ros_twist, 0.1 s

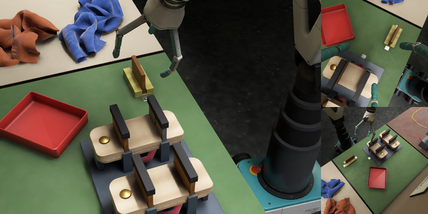R 510 42 247, 20 -39 -90, -98 -10 -17, 120, tips 0 -66 200, 58 33 200, -58 33 200. Camera 698 919 922, -18 -70 -69, -97 25 1

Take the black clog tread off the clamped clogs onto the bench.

twist: {linear: {x: -0.042, y: 0.170, z: -0.122}, angular: {x: 0.77, y: 0.41, z: 0.10}}
gripper: {position: 0.102}
thumb: {thumb_x: 0.000, thumb_y: 0.037, thumb_z: 0.000}
index: {index_x: -0.034, index_y: -0.019, index_z: 0.000}
middle: {middle_x: 0.034, middle_y: -0.014, middle_z: 0.000}
